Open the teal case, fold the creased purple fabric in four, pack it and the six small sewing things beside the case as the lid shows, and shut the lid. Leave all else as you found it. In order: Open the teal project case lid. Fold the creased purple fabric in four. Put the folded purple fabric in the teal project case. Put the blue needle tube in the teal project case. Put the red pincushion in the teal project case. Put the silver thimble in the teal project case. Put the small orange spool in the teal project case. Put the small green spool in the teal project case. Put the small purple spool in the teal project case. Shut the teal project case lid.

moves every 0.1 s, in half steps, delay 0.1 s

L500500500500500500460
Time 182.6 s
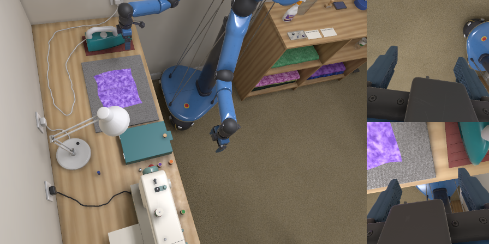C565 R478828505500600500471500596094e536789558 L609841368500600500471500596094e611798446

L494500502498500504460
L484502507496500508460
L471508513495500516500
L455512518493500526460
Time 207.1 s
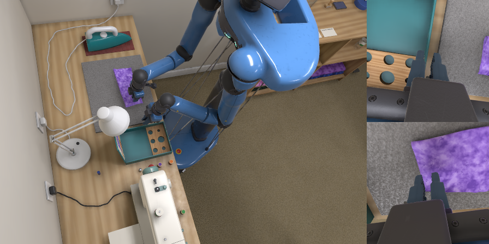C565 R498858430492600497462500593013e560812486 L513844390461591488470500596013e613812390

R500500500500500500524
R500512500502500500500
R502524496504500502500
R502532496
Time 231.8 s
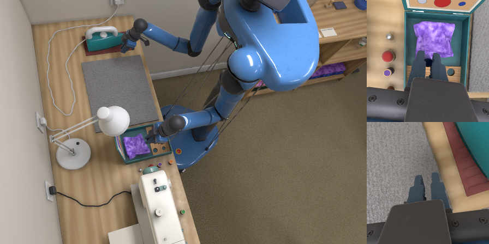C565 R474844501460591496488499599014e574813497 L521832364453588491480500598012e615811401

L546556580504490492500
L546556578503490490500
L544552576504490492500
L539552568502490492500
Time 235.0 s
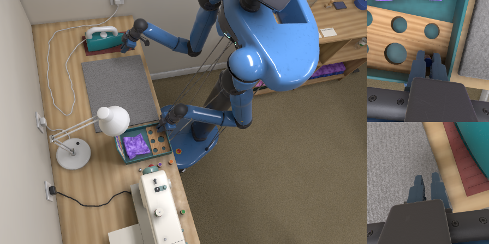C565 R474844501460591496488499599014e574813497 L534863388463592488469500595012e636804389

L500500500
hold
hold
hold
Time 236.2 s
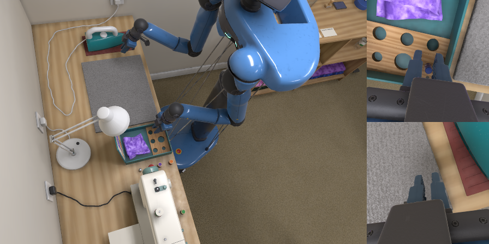C565 R475844501460591496488499599014e574813497 L524854381470595489464499593020e620810394

L409504442505490484500
L417502446505488486500
L428500452505490488500
L448500465503494490500
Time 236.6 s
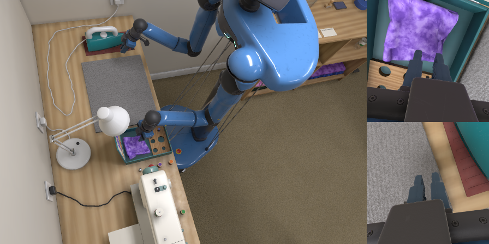C565 R474844501460591496488499599014e574813497 L505855369482598492457499590020e592813391

L469500480502496494500
hold
L498498500
hold
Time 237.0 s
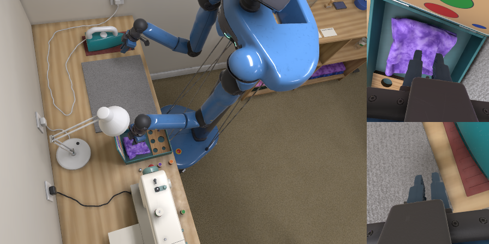C565 R474844501460591496488499599014e574813497 L501855366485599493455500589020e586813390

L500500500
B498500501
B488502507
B473504516
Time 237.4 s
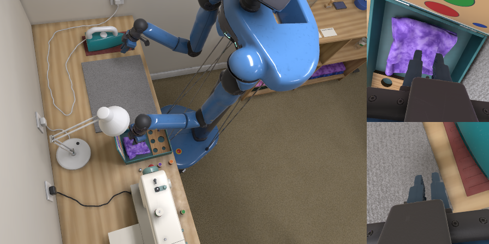C565 R475844500460592495487500599014e576813497 L503856365485599492454500589020e589813390

B460506523
B454507526
B456506525
B466505520
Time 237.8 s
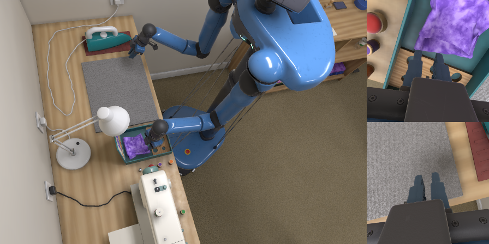C565 R492843491460591492480499598014e591813497 L530855360485598491448499585020e612813390

B482503511
hold
hold
hold
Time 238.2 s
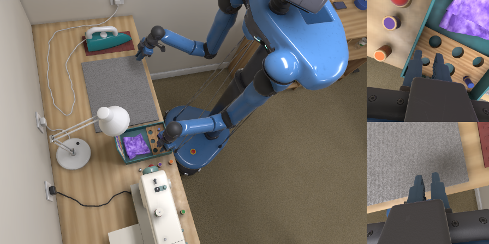C565 R495844490460591491478499597014e595813497 L535855359485598491446500584020e618813391

hold
hold
hold
hold
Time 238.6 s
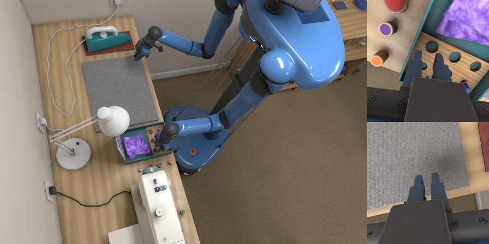C565 R496843490460591491478499597014e594813496 L536855359485598491446500584020e617813391

hold
hold
L496502498500500500531 B500500500
L497500486
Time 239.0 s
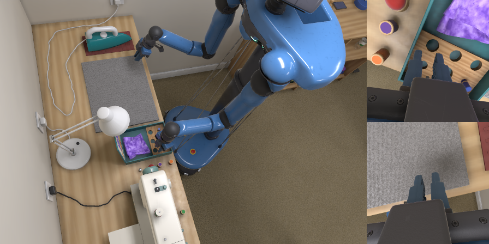C565 R494844490461592491478500597014e595813496 L535856359486599491446500584020e618813391

L497498470
L490496450500500500500
L481498433
L476502427
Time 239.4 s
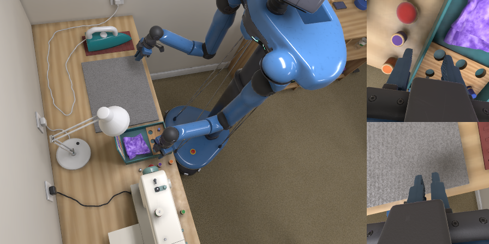C565 R496844490460591491478499597014e595813496 L533855348485599491446499584051e612812387

L477502431
L485500447
L494498466498498500500
L499496484
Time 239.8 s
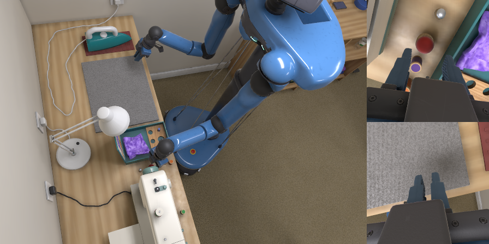C565 R495844489461591491478499597014e595813496 L529856336486599491446500584051e606810382

hold
L500498500500500500500
hold
L498502500
